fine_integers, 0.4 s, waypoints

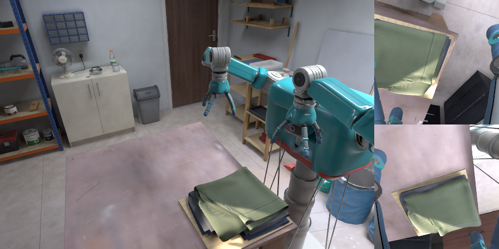R 405 -151 1207, 0 0 -100, -49 87 0, 126, tips 0 -73 123, 96 0 108, 0 73 123, -93 0 111. L 290 168 1201, 0 -1 -100, -90 44 0, 126, tips 0 73 123, 94 0 111, 0 -73 123, -94 0 110. Base. Camera 869 688 1659, -31 -82 -48, -93 38 -4
40498,-15106,120724,-7908,30350,33,12610,0,-7267,12304,9642,0,10841,0,7273,12325,-9337,0,11108,29045,16840,120084,16581,-26650,79,12610,0,7260,12332,9400,0,11054,0,-7316,12285,-9405,0,11049,0,0,0

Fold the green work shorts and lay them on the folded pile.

done
